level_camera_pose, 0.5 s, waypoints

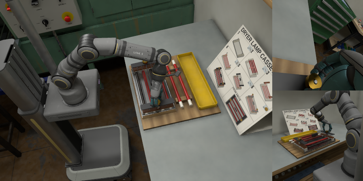R -22 912 652, 0 100 0, -47 0 -88, 25, tips 13 21 105, 20 59 106, 5 59 106. Base. Camera 1009, -11 78 62, 99 13 0
R494728413500600500453500412025t500500500i500500500m500500500 B500500500

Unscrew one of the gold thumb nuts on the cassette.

R494727413500600500568500427007t500515496i499490498m500491497
